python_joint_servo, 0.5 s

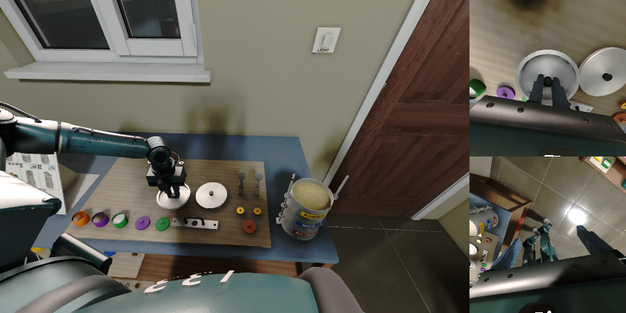R joints 140 92 -110 127 -71 114 -112, 281 -380 380, 0 1 -100, -48 -88 -1, 110. L joints 86 70 -120 102 80 -57 59, 386 387 61, 0 0 -100, 40 -92 0, 17. Torso joints 480. Base. Head 23 43. Camera 106 32 613, 67 29 -68, 39 -92 0
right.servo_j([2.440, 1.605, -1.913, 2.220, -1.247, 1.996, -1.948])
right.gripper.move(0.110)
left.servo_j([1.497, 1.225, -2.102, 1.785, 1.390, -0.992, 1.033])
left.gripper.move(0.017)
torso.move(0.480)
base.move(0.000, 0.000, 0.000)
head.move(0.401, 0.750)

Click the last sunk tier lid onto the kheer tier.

right.servo_j([2.448, 1.607, -1.924, 2.222, -1.250, 1.994, -1.948])
left.servo_j([1.754, 1.366, -1.995, 1.948, 1.509, -1.332, 0.993])
left.gripper.move(0.000)
torso.move(0.481)
head.move(0.398, 0.749)
